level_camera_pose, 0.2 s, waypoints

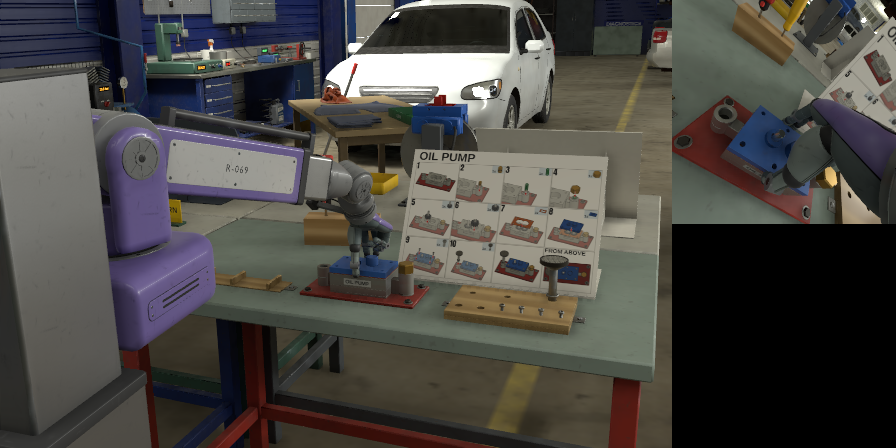R 44 500 1489, -2 100 1, 39 0 92, 75, tips 15 4 123, 24 94 122, 6 93 123, -8 29 64, -17 31 56. Base. Camera 563, -1 27 96, 100 3 0
R511625622498600501539500592075t500500500i500500500m500500500r500500500l500500500 B500500500

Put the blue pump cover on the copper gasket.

R511625622498600501539500592080t500496500i500503500m500503500r500500499l500500501
